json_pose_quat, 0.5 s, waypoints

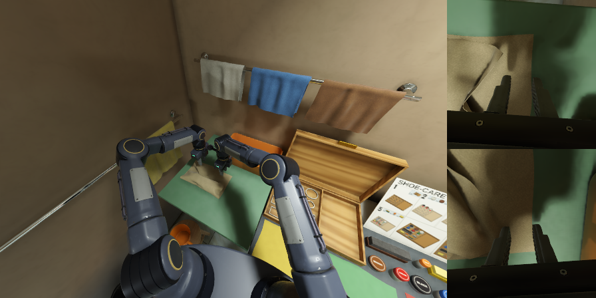R 548 156 37, 0 1 -100, 97 -26 0, 29. L 587 300 37, 1 -1 -100, 96 -26 1, 28. Base. Head 15 45. Camera 53 23 735, 68 18 -71, 26 -97 0
{"right": {"position": [0.548, 0.156, 0.037], "rotation": [0.002, -0.794, -0.608, -0.002], "gripper": 0.029}, "left": {"position": [0.587, 0.300, 0.037], "rotation": [0.005, 0.795, 0.607, 0.002], "gripper": 0.028}, "base": [0.000, 0.000, 0.000], "head": [0.260, 0.787]}

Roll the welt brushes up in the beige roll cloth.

{"right": {"position": [0.547, 0.156, 0.013]}, "left": {"position": [0.585, 0.300, 0.014]}, "head": [0.263, 0.786]}
